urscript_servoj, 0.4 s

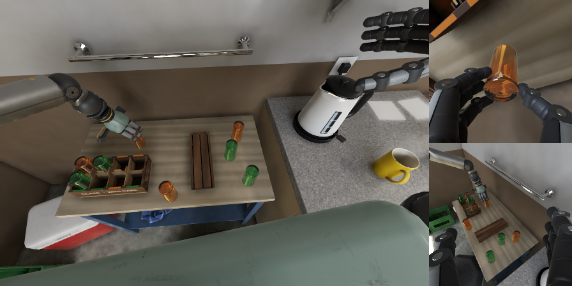R joints 70 135 -49 136 -16 52 -171, 354 -327 544, 57 69 -44, 79 -61 7, 126, tips 0 -75 145, 23 74 147, 0 74 147, -23 74 147. L joints 91 43 -112 82 -52 6 0, 640 249 104, 19 -23 -95, 66 75 -4, 45, tips 0 33 144, 23 -21 146, 0 -30 147, -23 -15 146. Torso joints 752. Base. Camera 123 -14 707, 54 -10 -83, -19 -98 0
servoj([1.2277, 2.3530, -0.8613, 2.3692, -0.2708, 0.9030, -2.9793]) # right
rq_move(0) # right
set_thumb([0.000, -0.075, 0.145]) # right
set_index([0.023, 0.074, 0.147]) # right
set_middle([0.000, 0.074, 0.147]) # right
set_ring([-0.023, 0.074, 0.147]) # right
servoj([1.5850, 0.7464, -1.9506, 1.4225, -0.9037, 0.1118, -0.0026]) # left
rq_move(163) # left
set_thumb([0.000, 0.033, 0.144]) # left
set_index([0.023, -0.021, 0.146]) # left
set_middle([0.000, -0.030, 0.147]) # left
set_ring([-0.023, -0.015, 0.146]) # left
set_torso([0.752])
set_base([0.000, 0.000, 0.0000])

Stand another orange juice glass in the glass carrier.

servoj([1.2298, 2.3549, -0.8615, 2.3706, -0.2704, 0.9041, -2.9785]) # right
servoj([1.7160, 0.9105, -1.9153, 1.6518, -1.0337, 0.1220, -0.0187]) # left
rq_move(193) # left
set_thumb([0.000, 0.016, 0.141]) # left
set_index([0.023, -0.011, 0.144]) # left
set_middle([0.000, -0.019, 0.145]) # left
set_ring([-0.023, -0.008, 0.143]) # left
set_base([0.000, 0.000, -0.0002])
